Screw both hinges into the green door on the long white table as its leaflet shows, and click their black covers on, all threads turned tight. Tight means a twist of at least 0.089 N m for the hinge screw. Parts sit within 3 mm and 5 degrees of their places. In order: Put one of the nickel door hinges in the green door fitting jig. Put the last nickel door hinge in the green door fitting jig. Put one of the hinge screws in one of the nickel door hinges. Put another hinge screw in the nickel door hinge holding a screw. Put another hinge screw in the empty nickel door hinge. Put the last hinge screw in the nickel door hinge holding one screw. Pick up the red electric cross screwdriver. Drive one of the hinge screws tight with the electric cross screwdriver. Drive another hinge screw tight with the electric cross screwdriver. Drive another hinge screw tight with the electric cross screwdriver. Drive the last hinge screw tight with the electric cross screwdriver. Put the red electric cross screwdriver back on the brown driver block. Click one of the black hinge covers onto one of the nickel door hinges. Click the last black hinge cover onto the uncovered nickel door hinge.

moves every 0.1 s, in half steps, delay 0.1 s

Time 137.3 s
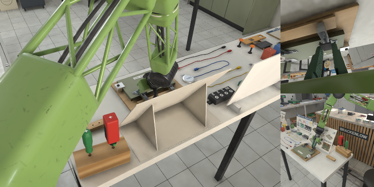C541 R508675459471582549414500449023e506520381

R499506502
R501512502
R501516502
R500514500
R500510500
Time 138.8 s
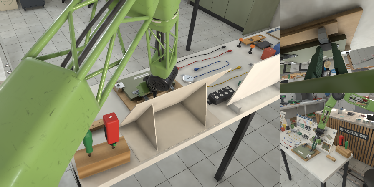C541 R508679460471582550414500449023e506524383

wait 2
R497518505
R499508502
R499504502
R500500500
R500498500
hold
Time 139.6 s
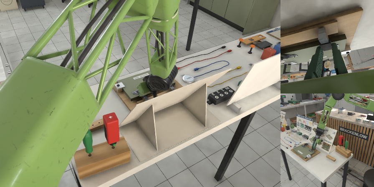C541 R508679460471582549414500449023e506523383

hold
hold
R500500500500500500512
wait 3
R500498500
R500488500
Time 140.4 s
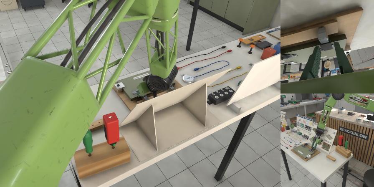C541 R508679460471582549414500449036e506523383

R500472500
R500450500
R500432500500500500525
R500426500
R500432500
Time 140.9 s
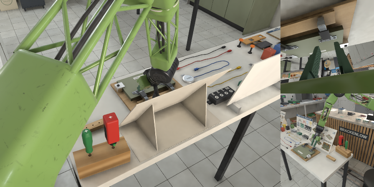C541 R508669460471582550414500449036e505515380

R498452501
R498468501
R500486500
hold
hold
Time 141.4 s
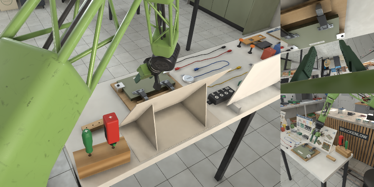C541 R508657460471582550414500449061e503505376

hold
hold
hold
hold
hold
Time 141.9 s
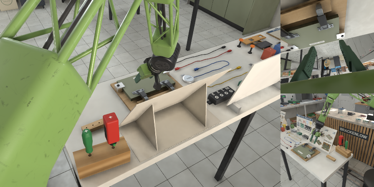C541 R508657460471582549414500449061e503505375

hold
hold
